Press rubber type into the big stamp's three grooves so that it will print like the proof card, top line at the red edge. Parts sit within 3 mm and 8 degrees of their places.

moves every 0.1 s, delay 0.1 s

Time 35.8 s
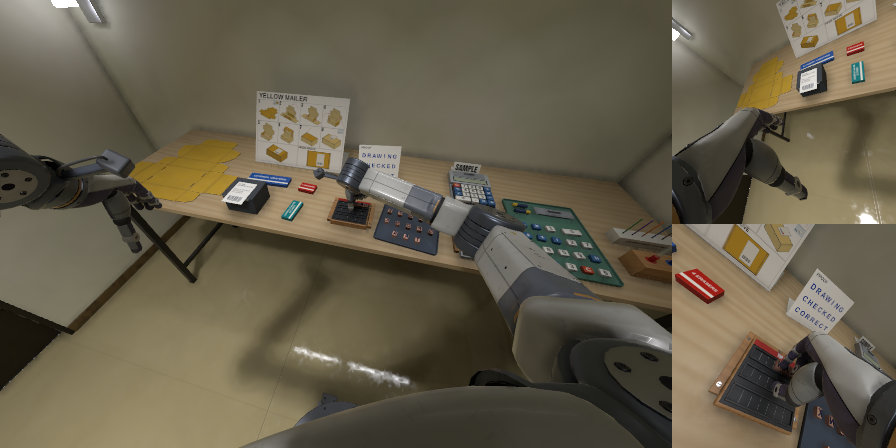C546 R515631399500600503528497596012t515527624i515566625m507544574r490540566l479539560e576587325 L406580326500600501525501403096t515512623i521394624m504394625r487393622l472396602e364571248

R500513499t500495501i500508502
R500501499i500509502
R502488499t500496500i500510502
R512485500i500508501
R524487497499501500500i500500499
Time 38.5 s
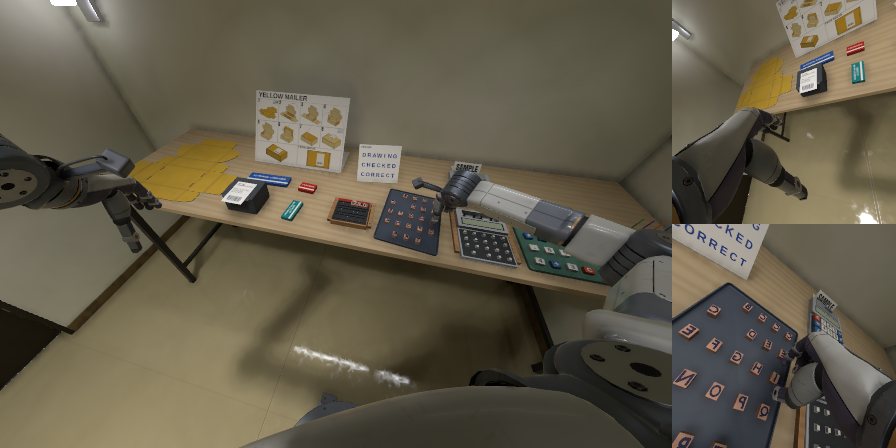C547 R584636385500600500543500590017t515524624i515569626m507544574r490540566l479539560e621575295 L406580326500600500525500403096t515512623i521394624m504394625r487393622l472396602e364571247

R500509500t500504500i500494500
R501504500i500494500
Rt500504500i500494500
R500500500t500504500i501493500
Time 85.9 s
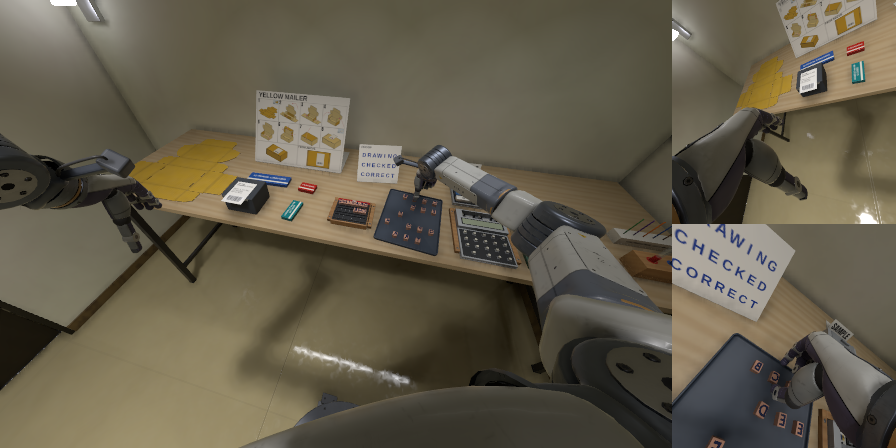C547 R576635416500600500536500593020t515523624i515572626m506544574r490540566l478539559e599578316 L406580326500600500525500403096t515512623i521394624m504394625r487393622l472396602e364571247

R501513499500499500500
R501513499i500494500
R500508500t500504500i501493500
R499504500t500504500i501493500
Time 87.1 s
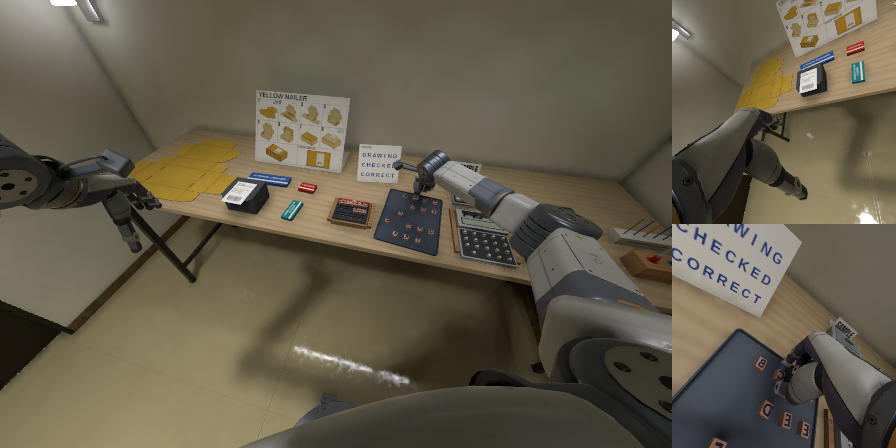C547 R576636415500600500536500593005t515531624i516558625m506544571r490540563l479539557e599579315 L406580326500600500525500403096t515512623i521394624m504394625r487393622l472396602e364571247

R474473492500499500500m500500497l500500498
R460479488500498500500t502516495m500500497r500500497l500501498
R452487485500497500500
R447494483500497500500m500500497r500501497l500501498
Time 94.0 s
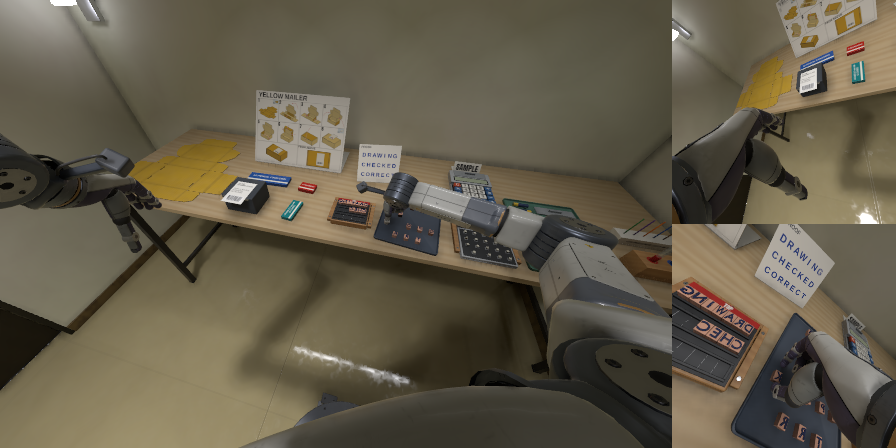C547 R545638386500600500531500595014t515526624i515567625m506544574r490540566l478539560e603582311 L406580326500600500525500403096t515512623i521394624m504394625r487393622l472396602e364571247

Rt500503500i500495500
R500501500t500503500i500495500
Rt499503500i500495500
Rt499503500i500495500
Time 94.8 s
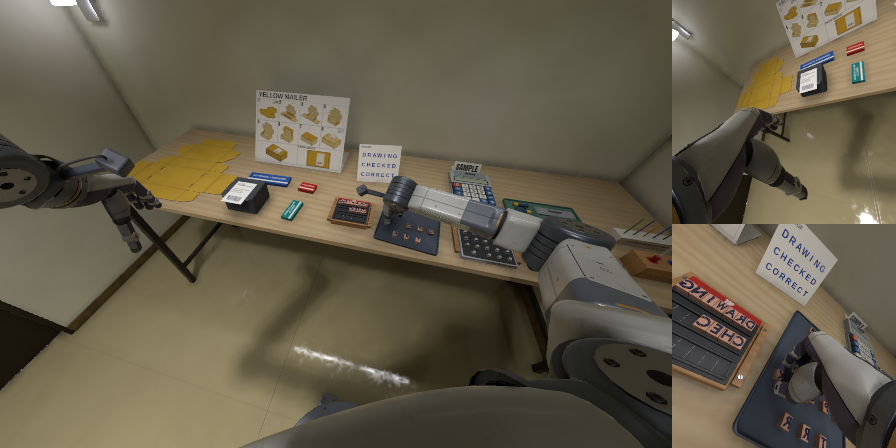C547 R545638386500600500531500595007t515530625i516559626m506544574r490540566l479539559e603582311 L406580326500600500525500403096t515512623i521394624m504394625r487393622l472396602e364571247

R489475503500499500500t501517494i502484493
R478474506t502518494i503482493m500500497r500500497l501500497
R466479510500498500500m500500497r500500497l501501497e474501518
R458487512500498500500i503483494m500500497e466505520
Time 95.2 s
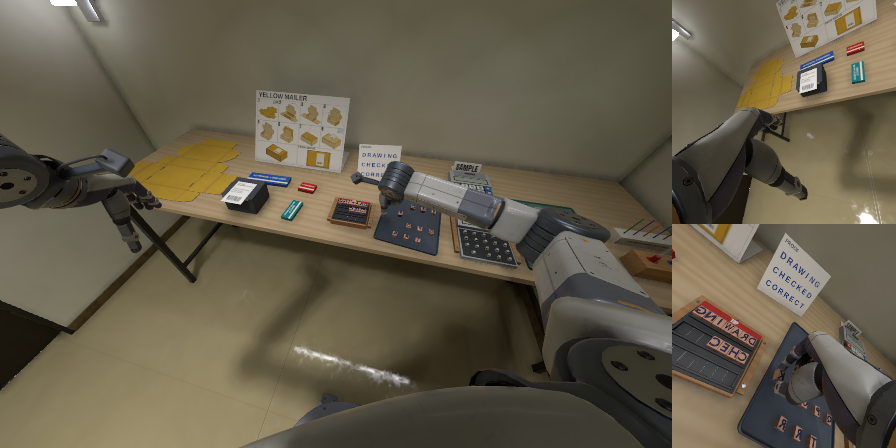C547 R537628389500600500529500596005t515531624i516558625m507544570r490540562l479539556e597580316 L406580326500600500525500403096t515512623i521394624m504394625r487393622l472396602e364571247

R455495512500498500500m500500497r500500497l500500498
R455499512500498500500m500500497r500501497l500500498
R458504511500498499500
R462507510500498500500m500500497r500501498l500501498
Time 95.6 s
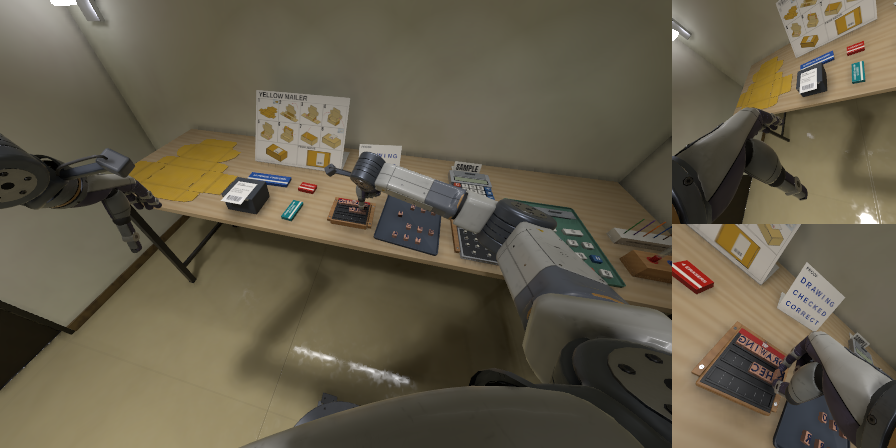C547 R518627394500600500526500596005t515531624i516558626m507544567r490541558l479540553e581582323 L406580326500600500525500403096t515512623i521394624m504394625r487393622l472396602e364571247

R472509508500498500500
R483509505m500500497r500501498
R492505502
Rm500501498l500501499
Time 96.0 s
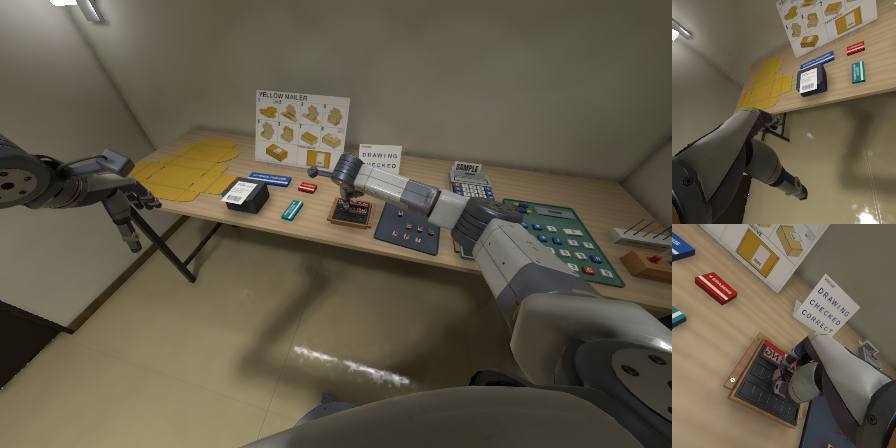C547 R509630396500600499525500597005t515531624i516558626m507544564r490542557l479541552e573583326 L406580326500600500525500403096t515512623i521394624m504394625r487393622l472396602e364571247

Rr499501499
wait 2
R501505501500501500500
R503508501500502500500
R502509500
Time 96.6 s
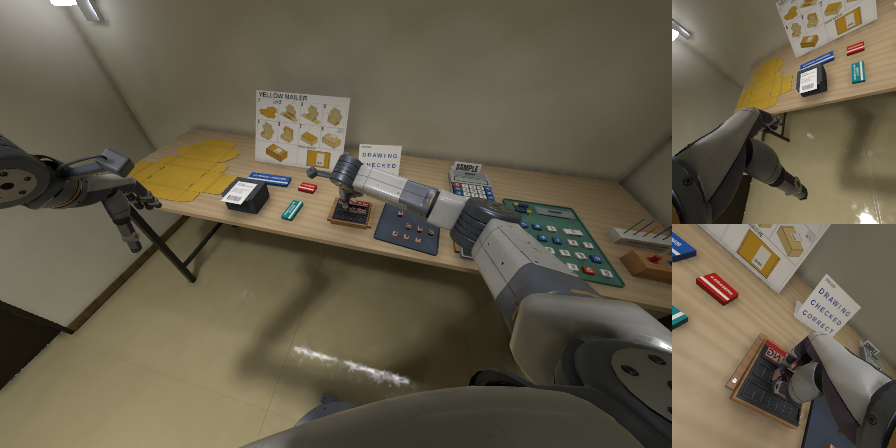C547 R510631396500600500526500597006t515531624i516558626m507545563r490543556l478542551e573584326 L406580326500600500525500403096t515512623i521394624m504394625r487393622l472396602e364571247

R501506500
hold
R500501500
hold
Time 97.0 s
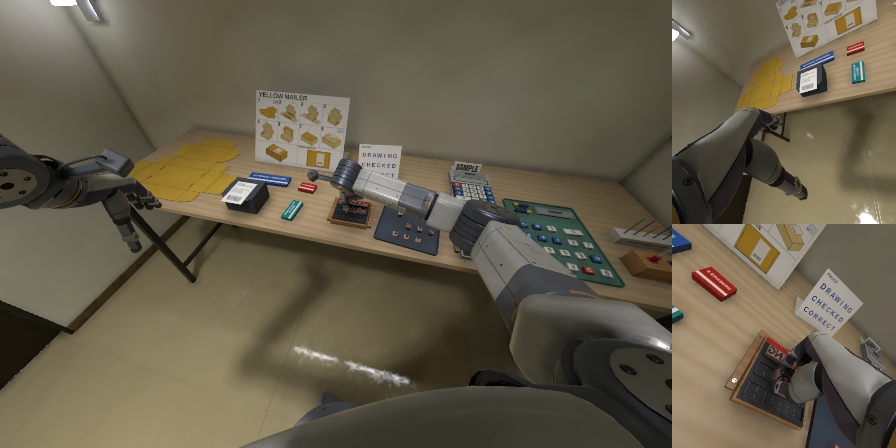C547 R510633397500600500526500596006t515531624i516558626m507545563r490543556l478542551e573585325 L406580326500600500525500403096t515512623i521394624m504394625r487393622l472396602e364571247

hold
Rt502513496i502487495
R500501500t501504499i501496499
Rt500499500i500501500
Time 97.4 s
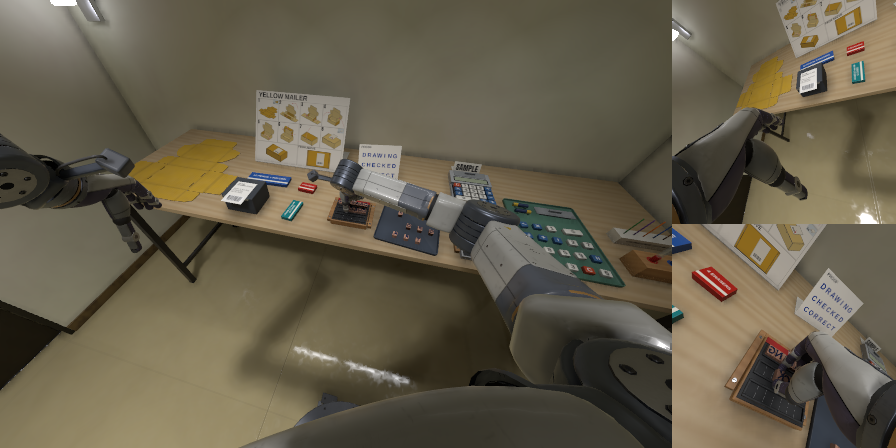C547 R510633396500600500526500596006t515531624i516558626m507545563r490543556l478542551e573585325 L406580326500600500525500403096t515512623i521394624m504394625r487393622l472396602e364571247

Rt500497500i500503500
R500499500t500496500i499505500
R500497500t500495500i499508500m500498504r500500503l500498504
R500492500t500497500i499507500m500499504r500499504l500499503
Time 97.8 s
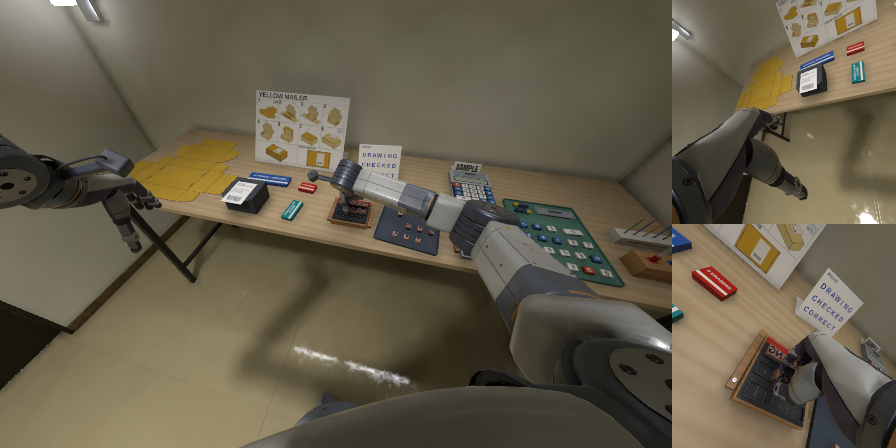C547 R510633396500600500526500596011t515527624i516562626m507545563r490543556l478542551e573584325 L406580326500600500525500403096t515512623i521394624m504394625r487393622l472396602e364571247

R500488498t500499500i499507500m500500506r500498507l501498506
R499489490t500502500i499504500m500500503r500499504l501499504
R497494482i500500499m500498505r500501504l500500503
R497500484i500498500m500498504r500500502l500500502
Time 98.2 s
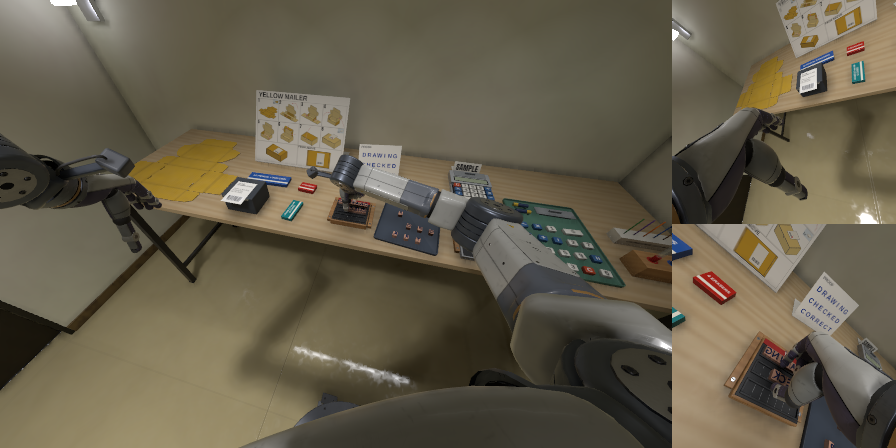C547 R510629394500600500526500596016t515526624i515569625m507544569r490541562l479539557e575583325 L406580326500600500525500403096t515512623i521394624m504394625r487393622l472396602e364571247

R498505492m499500505r500500502
R500513498m499500502
R500519500m500501502r500499501l501500501
R500516499r500499501e498510496
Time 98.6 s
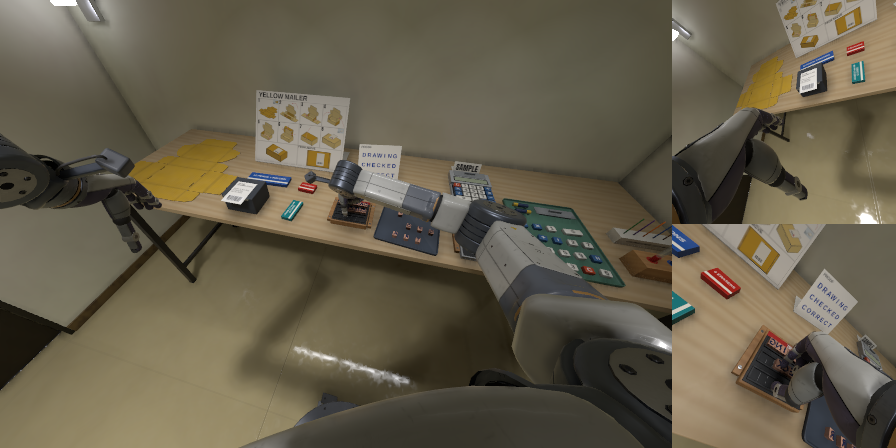C547 R509631391500600501527499596013t515527624i515566625m506543573r490541565l478539559e576585325 L406580326500600500525500403096t515512623i521394624m504394625r487393622l472396602e364571247

R500516498m500501501e498509497
Rr500500501
Ri500501501
hold
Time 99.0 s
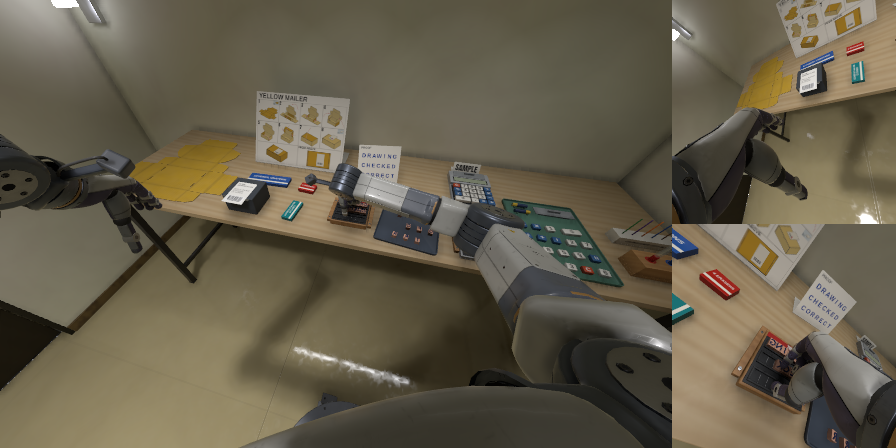C547 R509631392500600503527497596013t515527624i515566625m506544574r490540566l479539559e575586325 L406580326500600501525501403096t515512623i521394624m504394625r487393622l472396602e364571248

hold
R500501499t500496500i500507501
R502489499i501508501
R512485503498500500500i500507501
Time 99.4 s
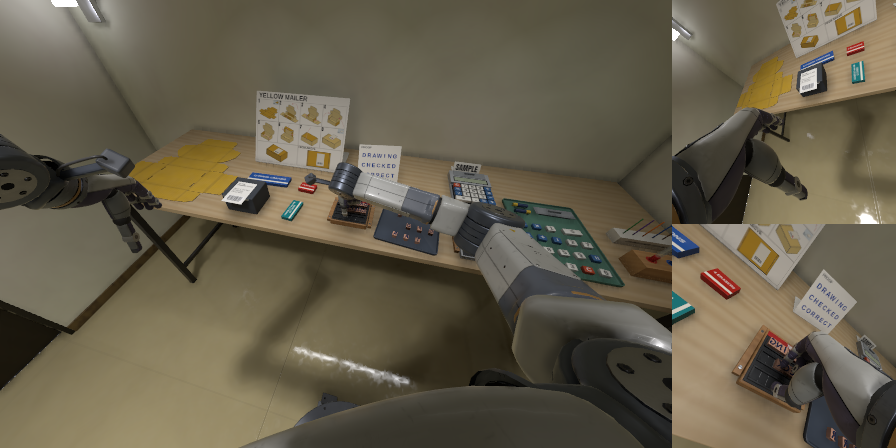C547 R510630390500600500526500596018t515524624i515571626m506544574r490541566l479539559e576585324 L406580326500600500525500403096t515512623i521394624m504394625r487393622l472396602e364571247

R525486504i500501500
R538493505i500498499
R547498507i500497499
R550501508
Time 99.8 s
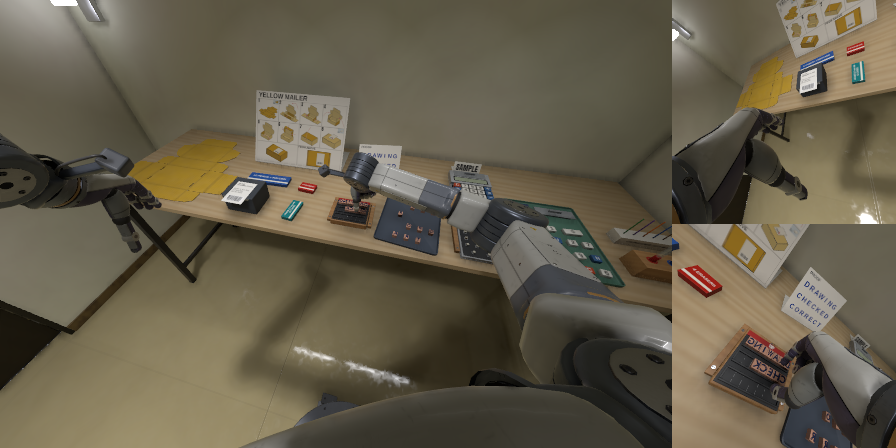C547 R524626393500600500527500596019t515523624i516571625m506544574r490541566l479539559e587581322 L406580326500600500525500403096t515512623i521394624m504394625r487393622l472396602e364571247

R550500508
R550499507
R550500507
R550501507
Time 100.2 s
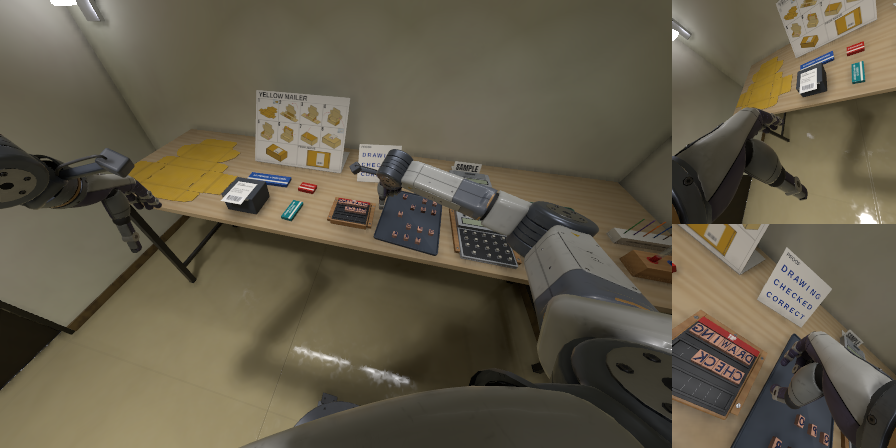C547 R545626396500600500526500596019t515523624i516571625m506544574r490541566l479539559e600578315 L406580326500600500525500403096t515512623i521394624m504394625r487393622l472396602e364571247

R549501507
R550505508
R550510508
R548514507500499500500
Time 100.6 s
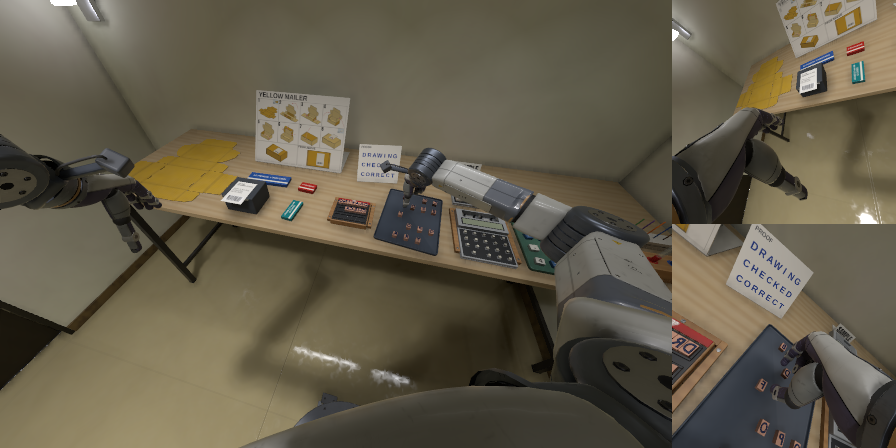C547 R566628399500600500526500596019t515523624i516571625m506544574r490541566l479539559e609575308 L406580326500600500525500403096t515512623i521394624m504394625r487393622l472396602e364571247

R543515506
R532514505
R520511503
R509506501
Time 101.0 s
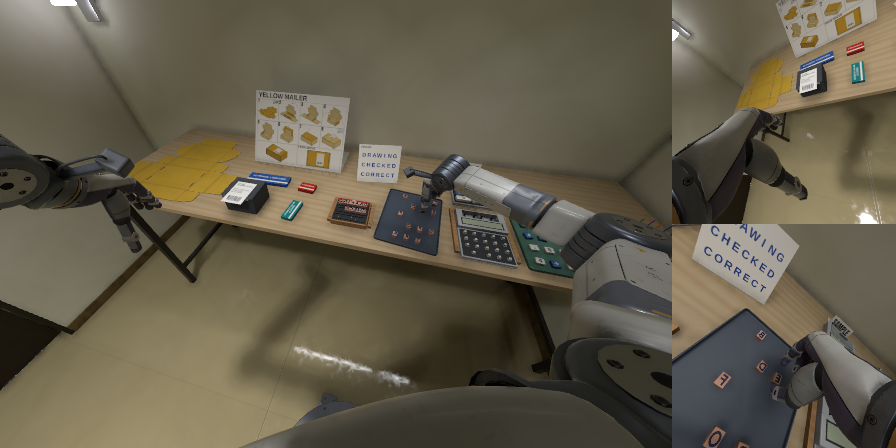C547 R580634400500600500526500597019t515523624i516571625m506544574r490541566l479539559e613575304 L406580326500600500525500403096t515512623i521394624m504394625r487393622l472396602e364571247

hold
hold
hold
hold
R499507500500501500500t500504500i500496500
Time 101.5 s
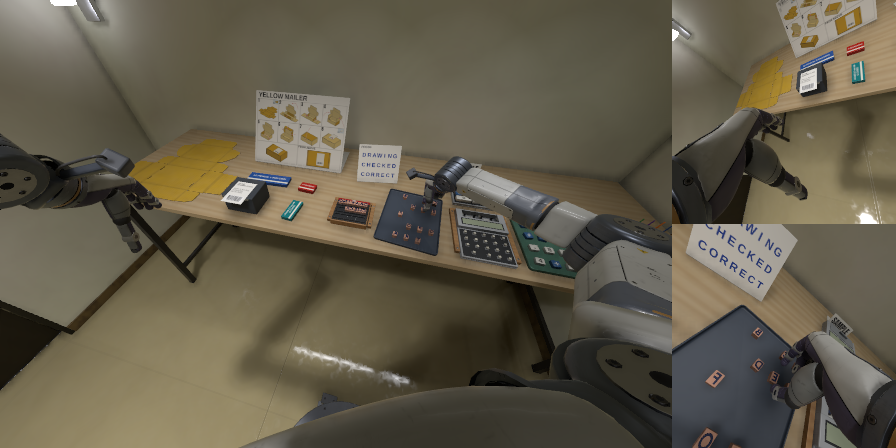C547 R580634400500600500526500597019t515523624i516571625m506544574r490541566l479539559e614575304 L406580326500600500525500403096t515512623i521394624m504394625r487393622l472396602e364571247

R499513499
R499513499500501500500t500504500
R500508500t500504500i500496500
R500504500
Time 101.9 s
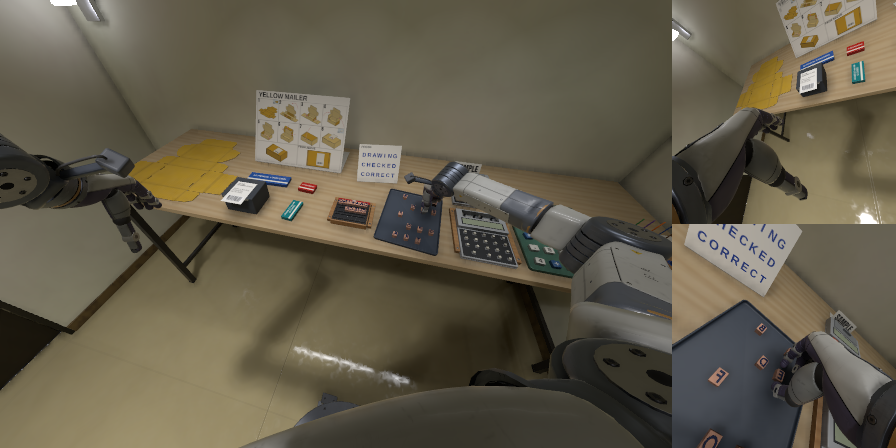C547 R580639400500600500527500596013t515527624i516567625m506544574r490541566l479539559e613577304 L406580326500600500525500403096t515512623i521394624m504394625r487393622l472396602e364571247

Rt500503500i500496500
Rt500503500i500496500
Rt500503500i500496500
Rt500503500i500496500
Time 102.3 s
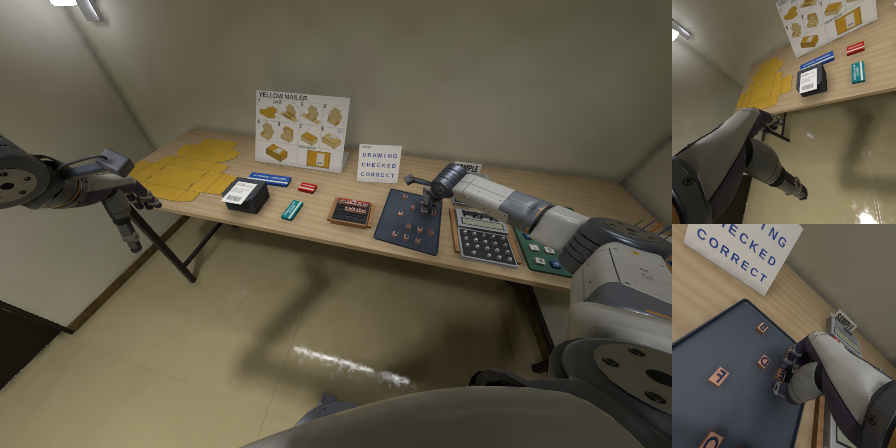C547 R580639400500600500527500596007t516531624i516562625m506544574r490541566l479539559e613577304 L406580326500600500525500403096t515512623i521394624m504394625r487393622l472396602e364571247

R500499500t500501500
R500491500t500505498i500494498m500500499r500500499
R498481500t501512496i502489496m500500497r500500497l500500497
R488474499t501517494i502484494
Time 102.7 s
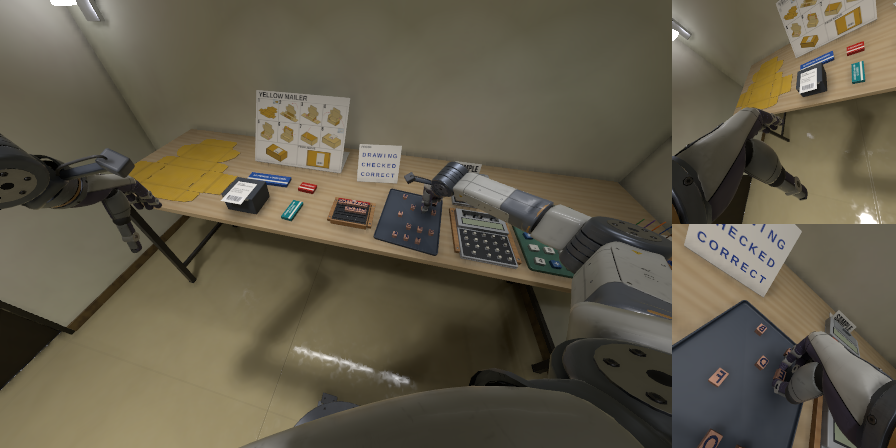C547 R580636400500600500527500596005t515532624i516560625m506544573r490541565l479539559e613576304 L406580326500600500525500403096t515512623i521394624m504394625r487393622l472396602e364571247

R474472499t501516495i502486495m500500497r500500497l501500497
R460479499i502485495m500500497r500500497l501501498
R451486498500499500500m500500497l501501498
R447495497m500500497r500500497l500500498
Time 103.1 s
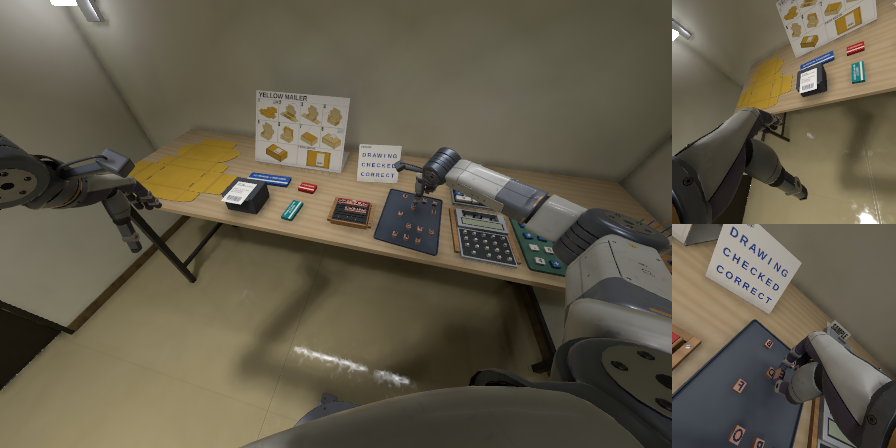C547 R565627400500600500527500596004t515533624i516560625m506544569r490540561l479540555e609575308 L406580326500600500525500403096t515512623i521394624m504394625r487393622l472396602e364571247

R447498498m500500497l500500498
R448500498m500500497r500501497l500500498
R448500498
R447501497500499500500m500500497r500501498l500501498e466511518
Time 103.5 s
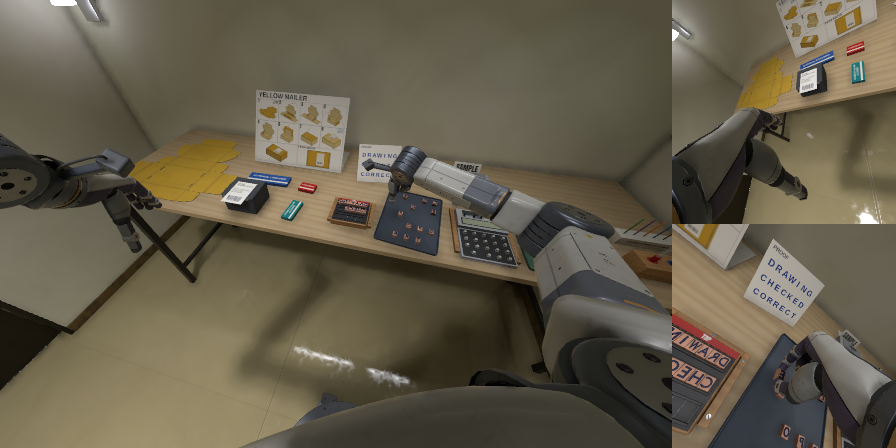C547 R543626399500600500526500597004t515533624i516560625m506544566r490541558l479540553e597578317 L406580326500600500525500403096t515512623i521394624m504394625r487393622l472396602e364571247

R447500498
R448500498m500500497r500501498
R449501498
R450504497500499500500
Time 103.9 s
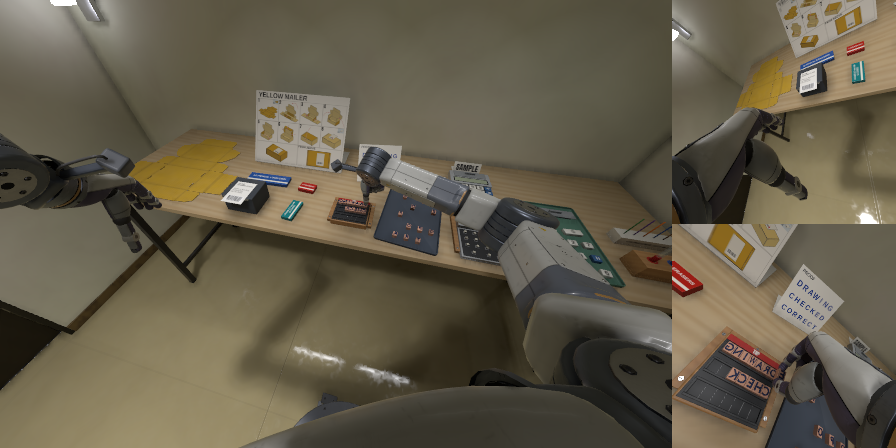C547 R521626398500600500525500597004t515533624i516560625m507544563r490542556l478541551e582582323 L406580326500600500525500403096t515512623i521394624m504394625r487393622l472396602e364571247

R455507498
R467509498
R480509499
R491506500
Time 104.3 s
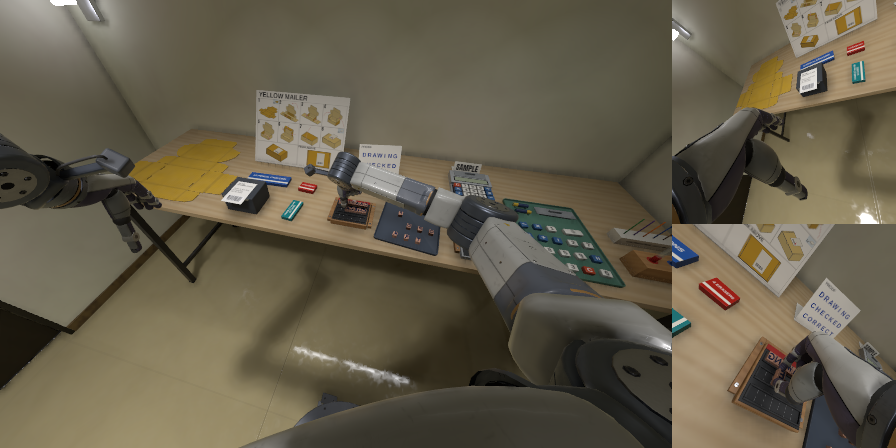C547 R506630397500600500525500597004t515533624i516560625m507544563r490542556l478541551e570583327 L406580326500600500525500403096t515512623i521394624m504394625r487393622l472396602e364571247

R498502500
hold
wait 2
R501504499
R501508499500499500500
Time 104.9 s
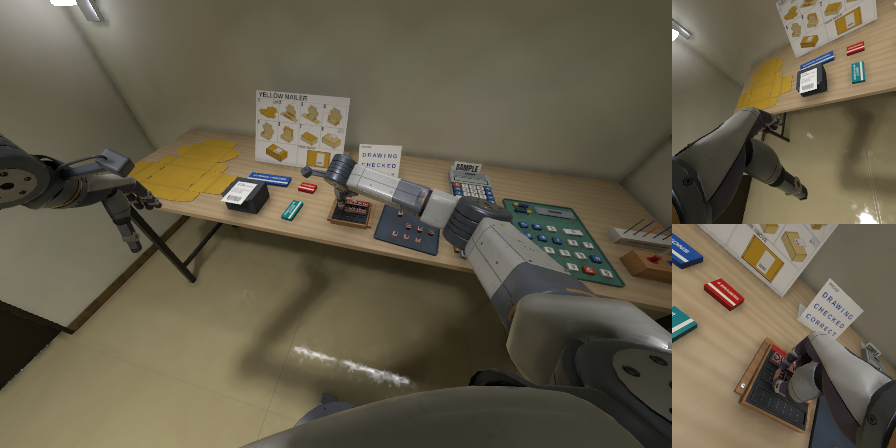C547 R506630397500600500525500597004t515533624i516560625m507544563r490542556l478541551e570584327 L406580326500600500525500403096t515512623i521394624m504394625r487393622l472396602e364571247

R501509499
R501506500
hold
hold
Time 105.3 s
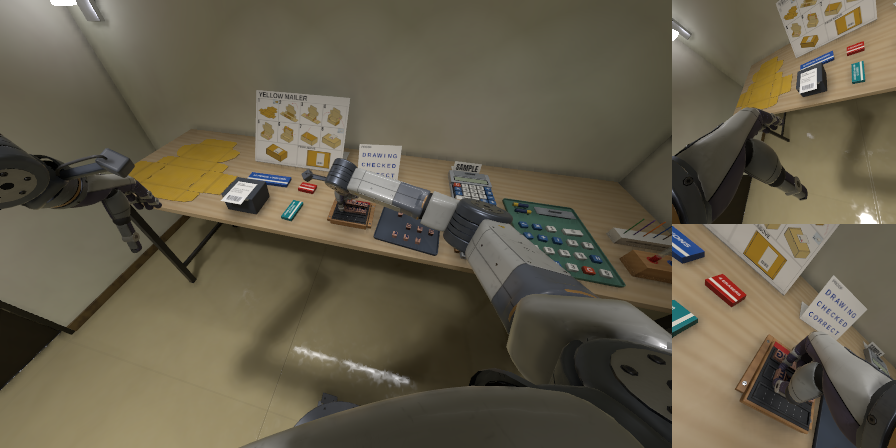C547 R506633397500600500524500597004t515533624i516560625m507544563r490542556l478541551e570585326 L406580326500600500525500403096t515512623i521394624m504394625r487393622l472396602e364571247

hold
Rt501508498i501492498
R500501501t500501500i500499500
Rt500498500i500502500
R500500500t500496500i500504500
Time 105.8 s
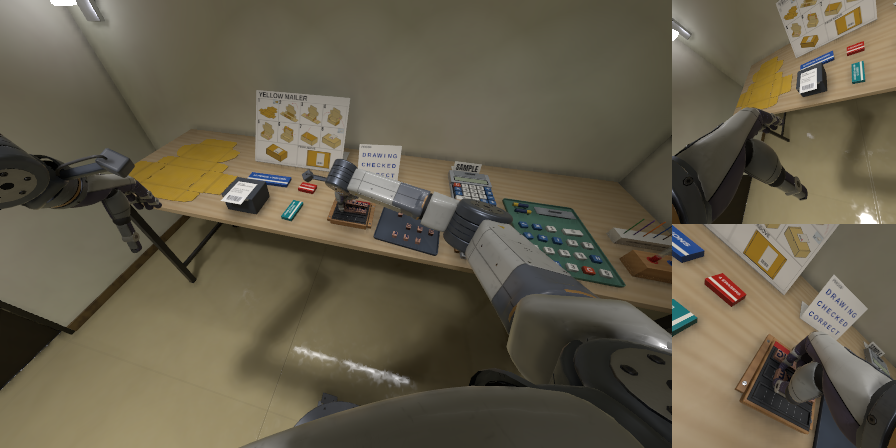C547 R506633397500600500524500597006t515531624i515561626m507544563r490542556l478541551e570585326 L406580326500600500525500403096t515512623i521394624m504394625r487393622l472396602e364571247

R500499500
R500496500
R500492500
R500489498
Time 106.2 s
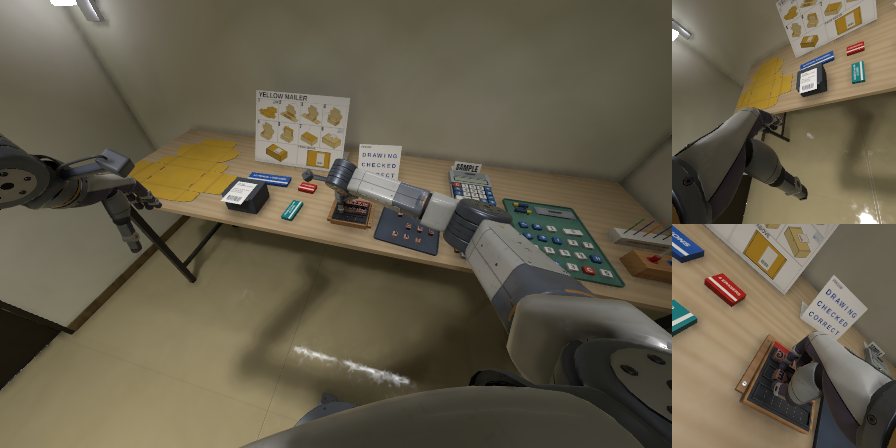C547 R506632397500600500524500597011t515528624i516564625m507544563r490542556l478541551e570584326 L406580326500600500525500403096t515512623i521394624m504394625r487393622l472396602e364571247

R500490490i500502500m500501503r500500503l500499502
R500494483t500499500m500499506r500499504l501498505
R499500485r500497505
R499505492m500497505r500499506
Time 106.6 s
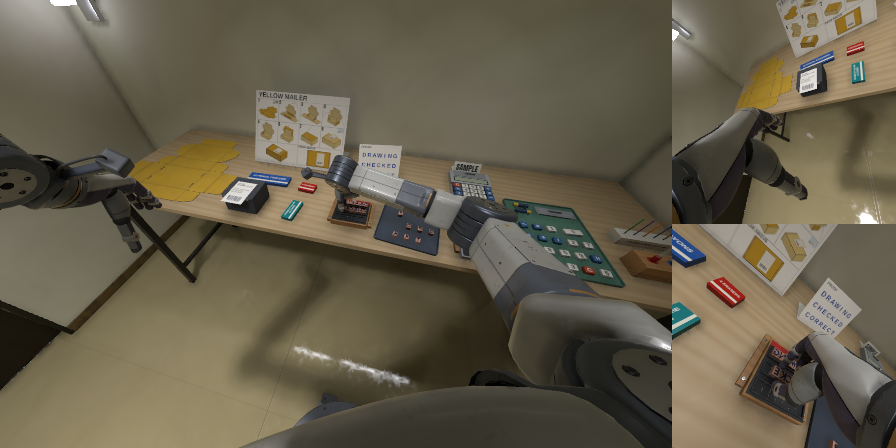C547 R506629392500600500524500597012t515528624i516566625m507543568r490541560l479539555e573584326 L406580326500600500525500403096t515512623i521394624m504394625r487393622l472396602e364571247

R500513498m500498504l500500502e499508497
R500518500r500501503l500500502e498510496
R500516499i499502500m500500502r500500502
R500515499i499503501l500500502
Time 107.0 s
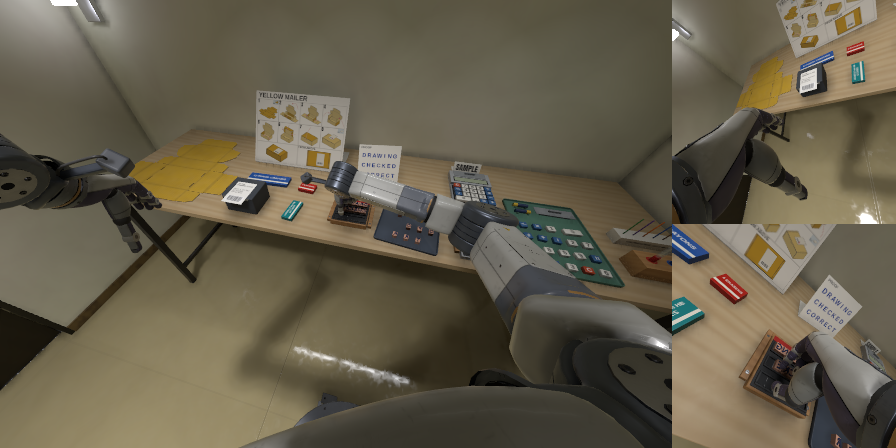C547 R506632393500600502524498597010t515527624i516564625m507541571r490541564l479539558e573586326 L406580326500600501525501403096t515512623i521394624m504394625r487393622l472396602e364571247

Rm500501501
Ri500503502m500501501
Ri499504502
Ri499505502m500501501
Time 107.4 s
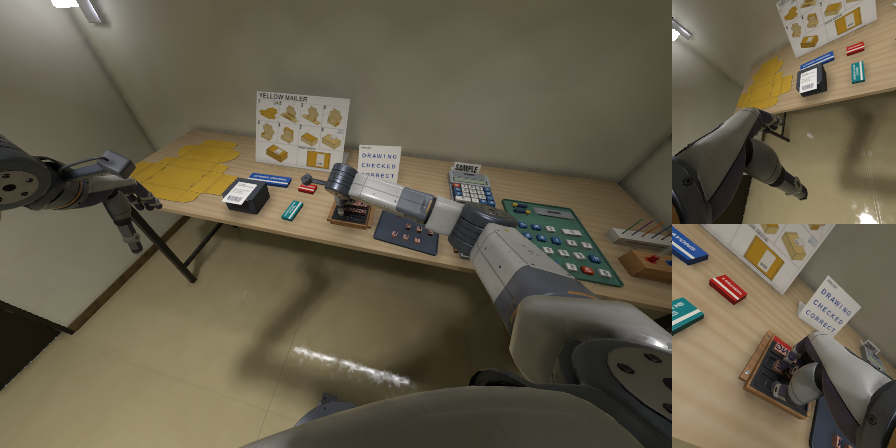C546 R506632393500600503524497597011t515527624i515564625m507542572r490540565l478539559e573586326 L406580326500600501525501403096t515512623i521394624m504394625r487393622l472396602e364572248

Ri499506502
Rm499501501
R500513499t500495501i500511502m499501501
R500501499i500512501
R502489500t500496500i500513501m500501501
R514485504498501500500i499511501
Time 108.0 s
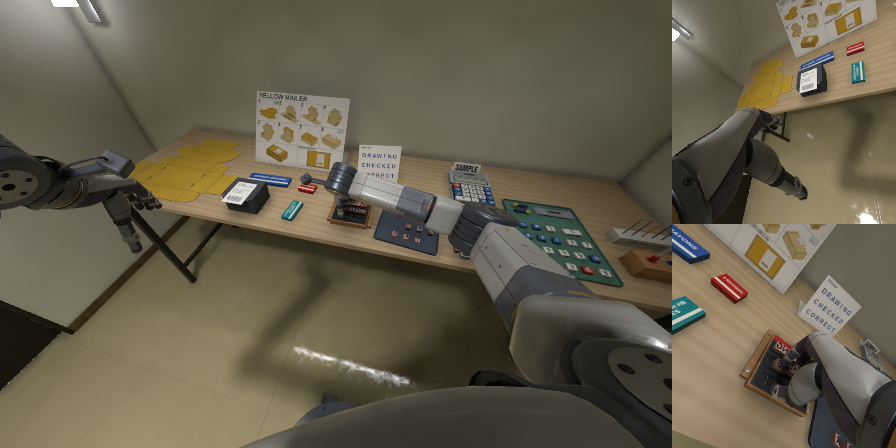C547 R506630391500600501524499597021t515523625i515575626m506543574r490540565l478539559e573585325 L406580326500600500525500403096t515512623i521394624m504394625r487393622l472396602e364571246

R527487506499503500500i500499500
R541494507499504500500i500494499r500500501
R550498510500505500500
R554501511500506500500
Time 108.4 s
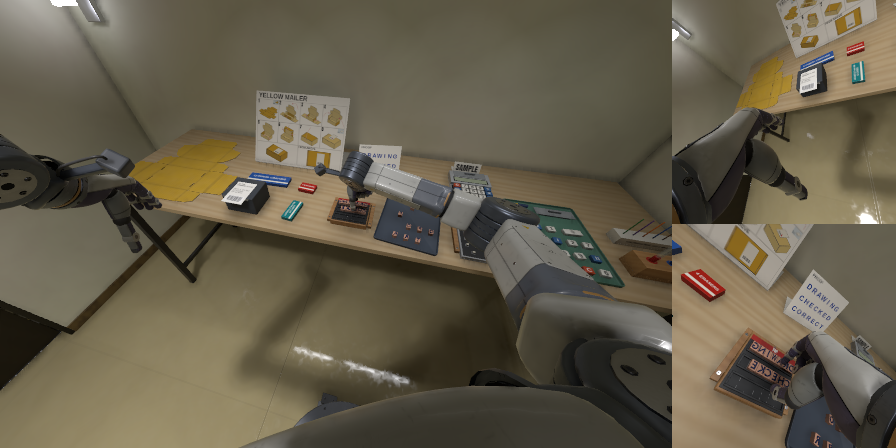C547 R522626395500600500529500596020t515523624i515572626m506544574r490540566l478539559e583582323 L406580326500600500525500403096t515512623i521394624m504394625r487393622l472396602e364571247

R555501510500506500500e530498487
R555500510500506500500
R554500510500506500500
R554505511500506500500
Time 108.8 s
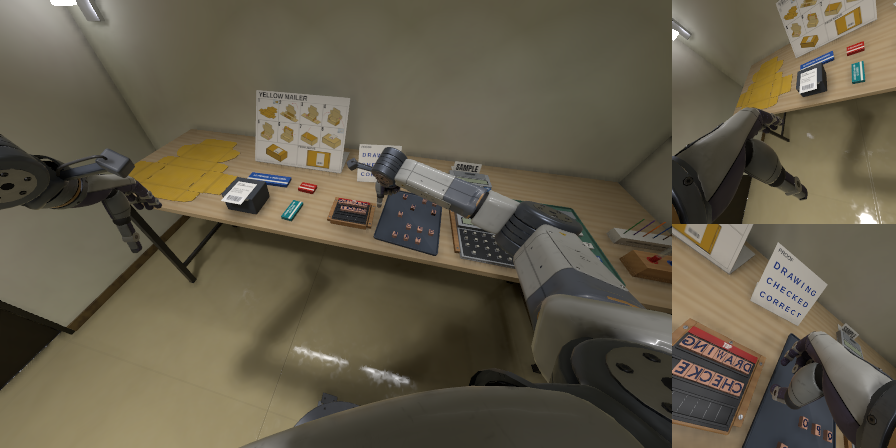C547 R545626399500600500537500593020t515523624i515572625m506544574r490540566l478539559e596580317 L406580326500600500525500403096t515512623i521394624m504394625r487393622l472396602e364571247

R553511511500506500500
R551515510500506500500
R546515508500505500500
R534513506500504500500
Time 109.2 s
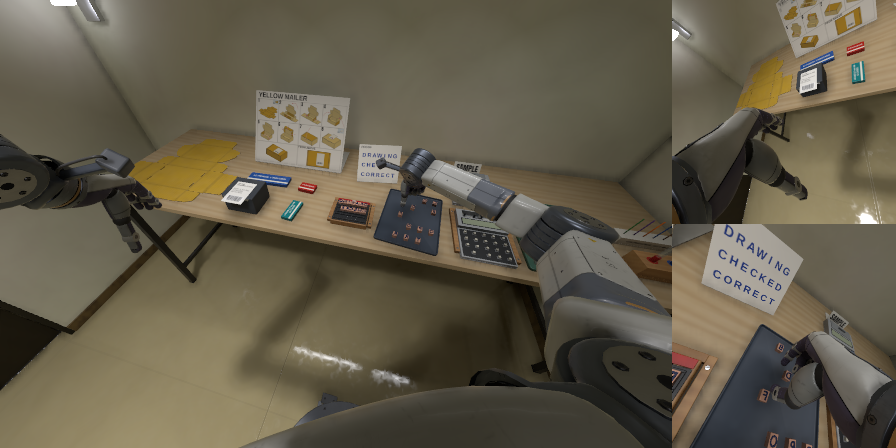C547 R566632403500600499545501589020t515523624i515572625m506544574r490540566l478539559e603579312 L406580326500600500525500403096t515512623i521394624m504394625r487393622l472396602e364571247

R521510504
R509506502501501499500
hold
hold
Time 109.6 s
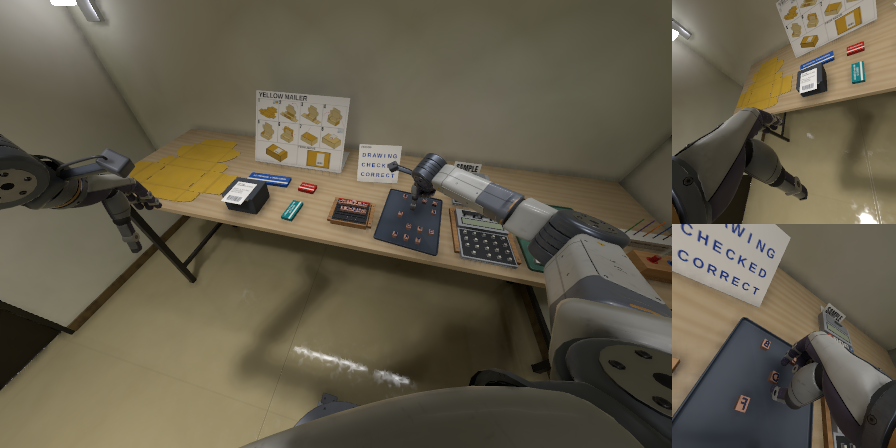C547 R572634404500600500547500588020t515523624i515572625m506544574r490540566l478539559e605579311 L406580326500600500525500403096t515512623i521394624m504394625r487393622l472396602e364571247

R500500500
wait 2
R500507500500499500500t500504500i500495500
R500513500
R501514499499499500500
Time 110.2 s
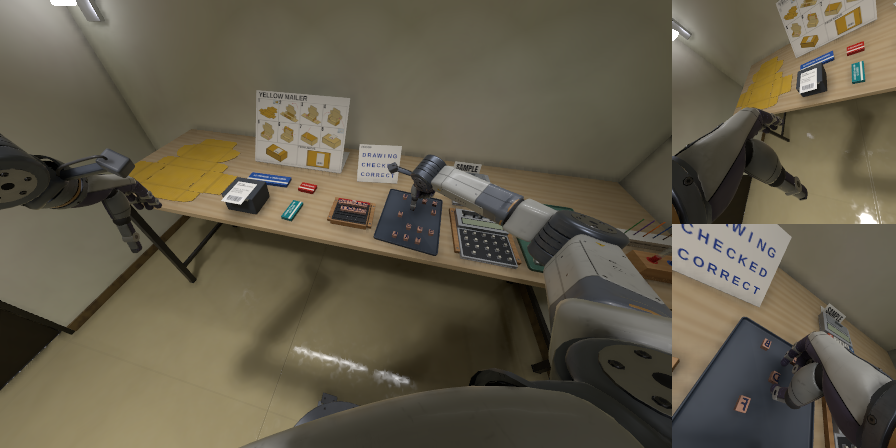C547 R572637404500600500546500589016t515525624i515569625m506544574r490540566l478539559e604580311 L406580326500600500525500403096t515512623i521394624m504394625r487393622l472396602e364571247

R500508500t500503500i500495500
R500504500t500503500i500495500
Rt500503500i500495500
Rt500503500i500495500
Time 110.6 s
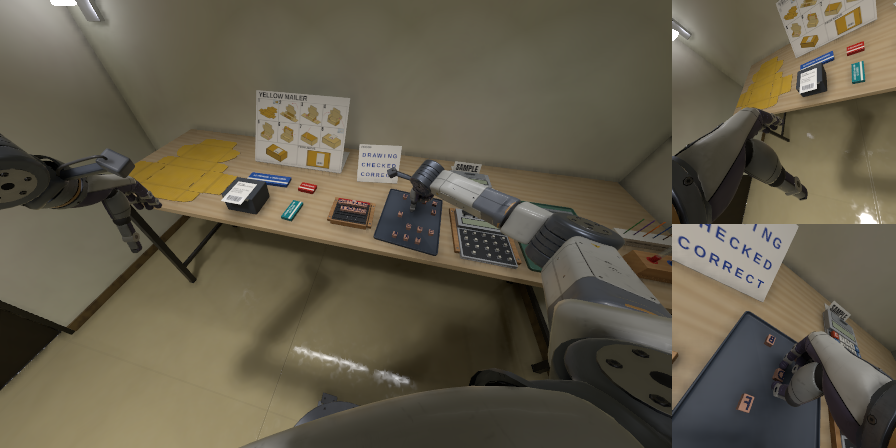C547 R572639404500600500546500589010t515528624i516563625m506544574r490540566l478539559e604581311 L406580326500600500525500403096t515512623i521394624m504394625r487393622l472396602e364571247

Rt500504500i500495500
Ri501495500
R500499500t500501500i500497499
R500491500t500508498i501491497m500500498r500500498l501500499
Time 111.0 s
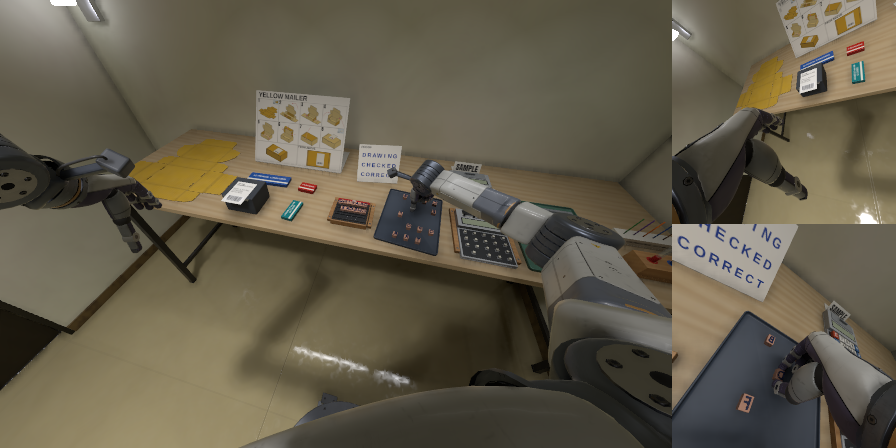C547 R572639404500600500546500589007t515530625i516560626m506544574r490540566l478539559e604581311 L406580326500600500525500403096t515512623i521394624m504394625r487393622l472396602e364571247

R497481500t501514495i502485494m500500497r500500497l501500497
R486474499501499500500t502517494i503484494m500500497
R471473498500497500500t502517494i503484494m500500497r500500497
R457479497500496500500t502517495m500500497r500500497l501500498
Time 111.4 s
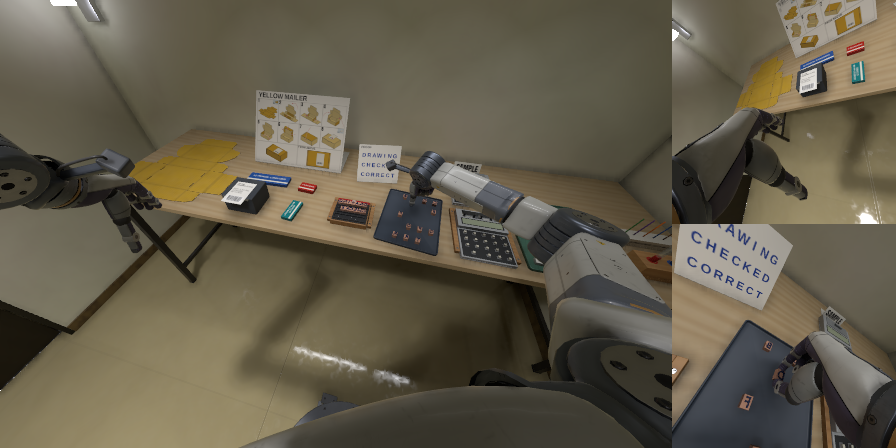C547 R566630403500600500544500590005t515532624i516559625m506544571r491540563l479539557e603578312 L406580326500600500525500403096t515512623i521394624m504394625r487393622l472396602e364571247

R447486496500495500500m500500497l501501498
R443495495500495500500m500500497r500500497l500501498
R442499495499495500500m500500497l500500498
R442500495499495500500m500500497r499500497l500500498
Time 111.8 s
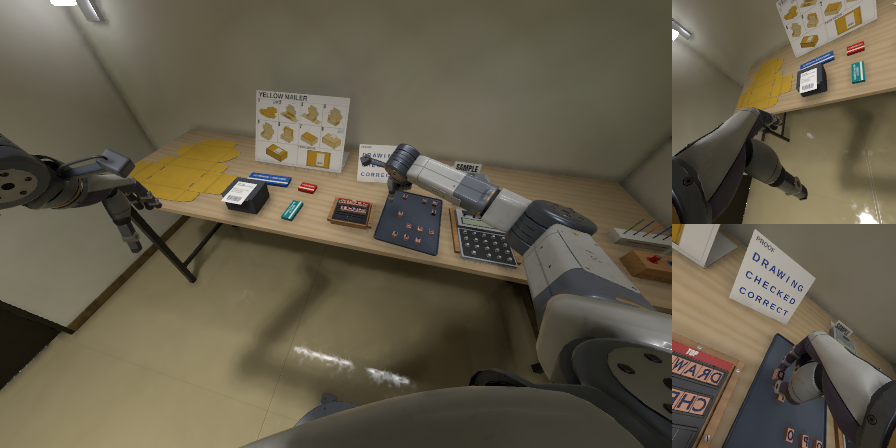C547 R543627401500600500538500593005t515532624i516559625m506544567r491540560l479540554e593579319 L406580326500600500525500403096t515512623i521394624m504394625r487393622l472396602e364571247

R443499496500494500500
R442500495500494500500m500500497r500501498l500501498e464508513
R443501496500495501500
R447504496500495500500
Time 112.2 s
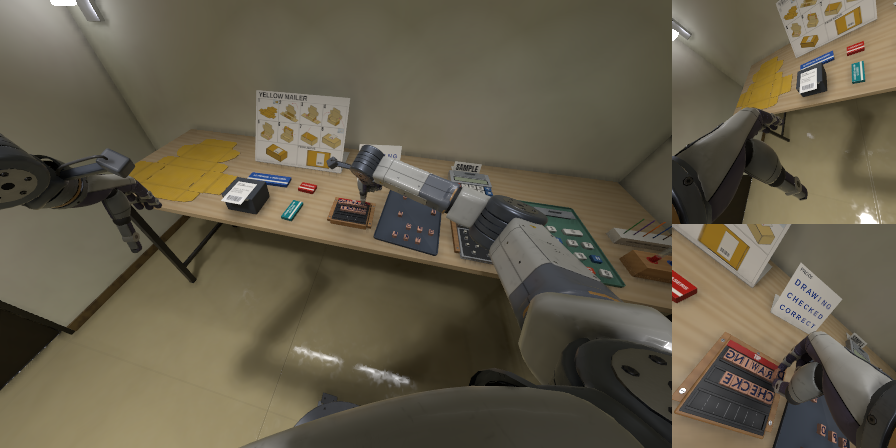C547 R519626400500600499530500595005t515532624i516559625m506544564r490541558l479540552e578582325 L406580326500600500525500403096t515512623i521394624m504394625r487393622l472396602e364571247

R452507496500496500500m500501499r499501499l500501499
R464509497500497500500
R477509498
R490506499501499500500r500501499
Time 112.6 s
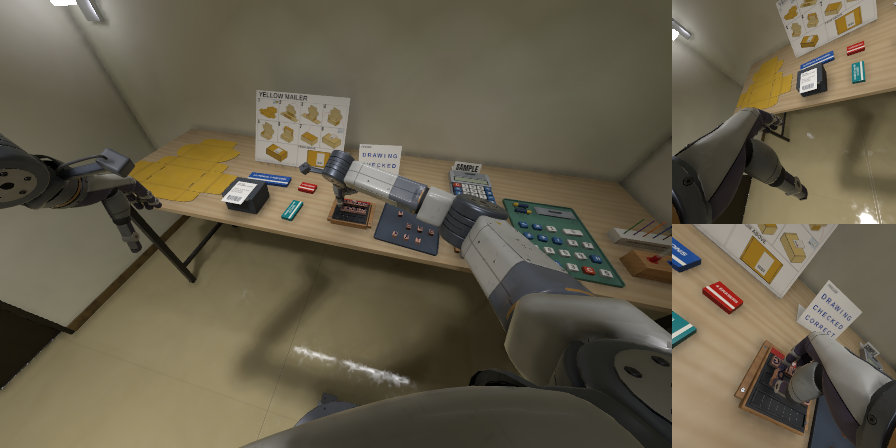C547 R503629399500600499526500597005t515532624i516559625m506545563r490541557l478541551e566583327 L406580326500600500525500403096t515512623i521394624m504394625r487393622l472396602e364571247

hold
hold
hold
R500500500
hold
